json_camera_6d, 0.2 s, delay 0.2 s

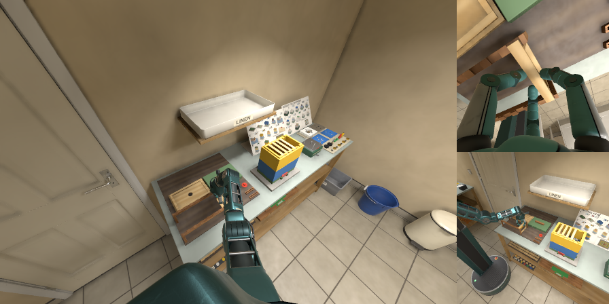R -45 261 874, 4 72 69, 91 26 -32, 25, tips 0 -20 153, 19 11 154, -18 10 153. Base. Head 55 42. Camera 1741, 0 -74 -67
{"arm": {"position": [-0.045, 0.261, 0.874], "rotation": [0.414, -0.638, 0.649, 0.909, 0.260, -0.325], "gripper": 0.025, "thumb": [0.000, -0.020, 0.153], "index": [0.019, 0.011, 0.154], "middle": [-0.018, 0.010, 0.153]}, "base": [0.000, 0.000, 0.000], "head": [0.959, 0.732]}

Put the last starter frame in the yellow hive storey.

{"arm": {"position": [-0.045, 0.261, 0.874], "rotation": [0.414, -0.638, 0.649, 0.909, 0.260, -0.325], "gripper": 0.005, "thumb": [0.000, -0.012, 0.148], "index": [0.007, 0.004, 0.147], "middle": [-0.007, 0.004, 0.147]}, "base": [0.000, 0.000, 0.000], "head": [0.959, 0.732]}
